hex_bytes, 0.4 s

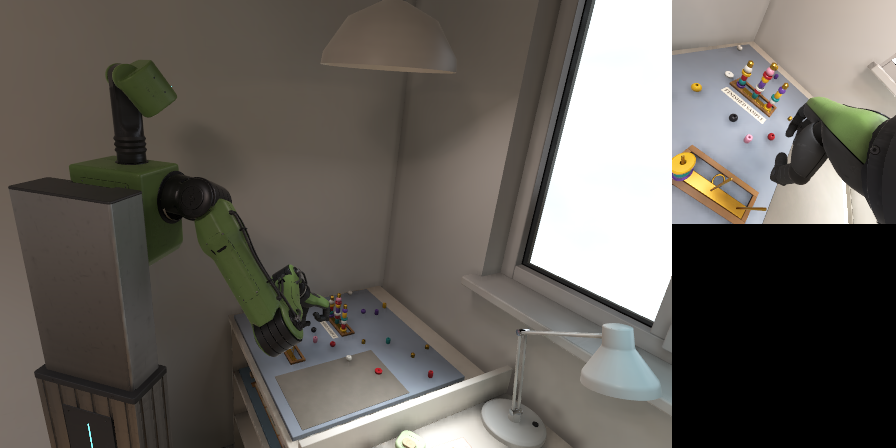R -18 744 1118, 5 100 -2, 83 -3 55, 17, tips 17 24 106, 17 70 107, 6 43 74, -10 40 66. Base. Camera 1624, 2 33 94, 100 -7 0

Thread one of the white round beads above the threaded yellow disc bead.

5789A99F582581FB74D12800800800800800800800800800800800800800800800
